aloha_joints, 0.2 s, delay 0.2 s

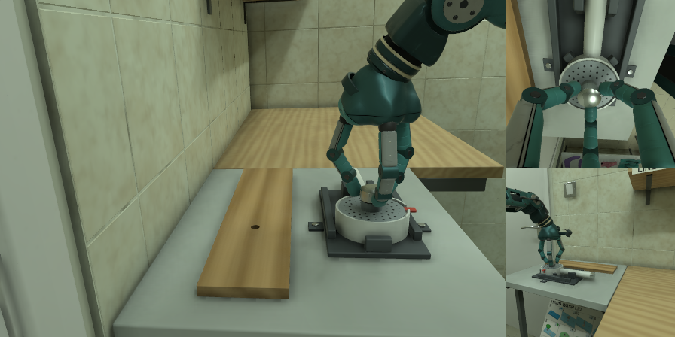R joints -15 -9 103 -19 -58 -149, 383 50 869, 0 0 -100, -98 19 0, 29, tips 0 -24 153, 19 11 152, -20 12 152. Torso joints 828. Base. Camera 358 556 1064, 34 -89 -31, -94 -35 -4
[-0.263, -0.164, 1.790, -0.338, -1.009, -2.596, 0.20, 0.000, -0.024, 0.153, 0.019, 0.011, 0.152, -0.020, 0.012, 0.152, 0.828, 0.000, 0.000, 0.000]

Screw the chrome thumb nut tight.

[-0.390, -0.014, 1.638, -0.689, -1.558, -1.665, 0.08, 0.000, -0.011, 0.148, 0.007, 0.004, 0.146, -0.008, 0.004, 0.146, 0.828, 0.000, 0.000, 0.000]
